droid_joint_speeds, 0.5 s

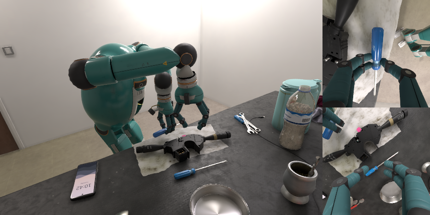R joints 86 88 -61 86 103 -89 19, 509 -425 167, 8 9 -99, 100 1 8, 34, tips 0 -26 146, 12 26 146, -12 25 147. L joints 116 -18 -80 35 -82 83 -142, 369 -281 42, -2 0 -100, -78 63 1, 15, tips 0 17 146, 12 -16 147, -12 -16 147. Torso joints 456. Camera 582 -973 493, -28 86 -42, 96 28 -8

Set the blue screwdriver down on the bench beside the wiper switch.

[0.00, 0.00, 0.00, 0.00, 0.00, 0.00, 0.00, 0.65, 0.000, -0.018, 0.005, 0.000, 0.015, 0.005, 0.000, 0.017, 0.005, -0.04, -0.02, -0.03, -0.01, -0.02, -0.03, 0.01, 1.00, 0.000, 0.000, 0.000, 0.000, 0.000, 0.000, 0.000, 0.000, 0.000, 0.000]
